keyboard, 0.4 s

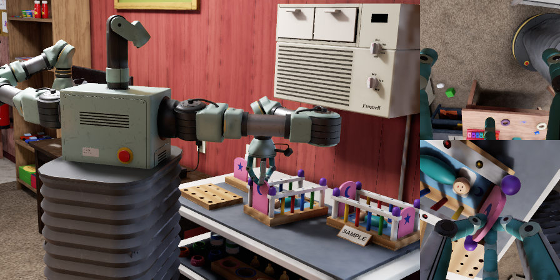R 180 525 1681, 1 100 4, -85 3 -53, 3, tips 0 -13 147, 5 5 144, -7 5 143. L -531 381 1968, 0 100 0, 97 0 -26, 142, tips 0 82 147, 71 -41 147, -71 -41 147. Base. Camera 669, 1 23 97, 100 -2 0

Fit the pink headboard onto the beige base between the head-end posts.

R> d1 r1 w1 x3 thumb 0 -21 14 index 3 15 6 middle -3 13 6
